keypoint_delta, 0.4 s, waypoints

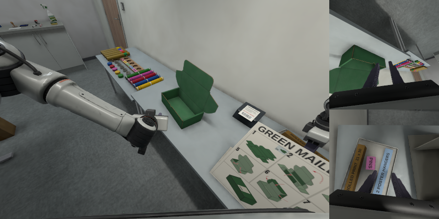R 613 495 175, 13 95 -29, -90 -1 -44, 54. L -45 418 347, 6 64 76, -100 -1 9, 34. Base. Camera 570, 0 74 68, 100 0 0

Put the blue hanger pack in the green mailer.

R508505499500497483492498500 L500500500 B500500500
